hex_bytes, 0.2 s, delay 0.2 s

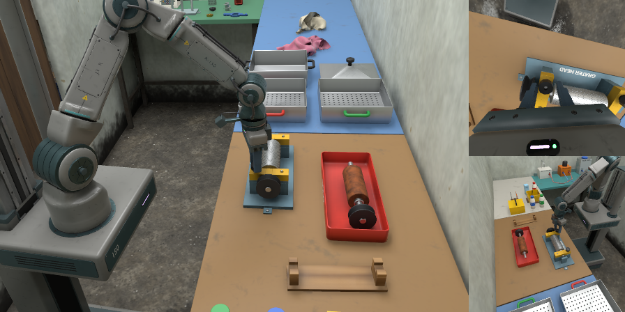R 23 688 995, 1 100 0, -18 1 98, 39. Camera 1647, -3 55 83, 100 5 0

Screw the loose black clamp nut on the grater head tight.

8027F87FE7F37FB461A65
